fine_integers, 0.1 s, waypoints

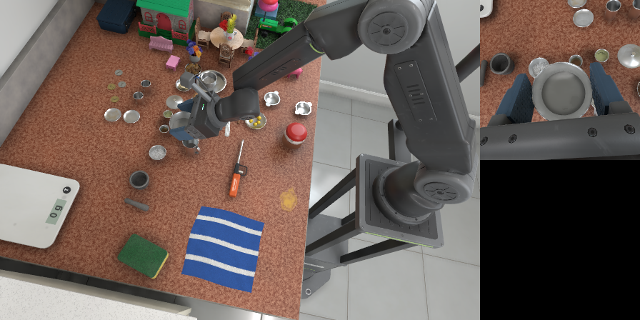R 532 -88 119, 79 3 -61, 4 -100 0, 66. Camera 384 296 741, -2 -45 -89, -98 -19 11
53197,-8830,11918,-27995,-533,-13859,6638

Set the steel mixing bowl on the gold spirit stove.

51905,-11574,11911,-28272,385,-13957,5687
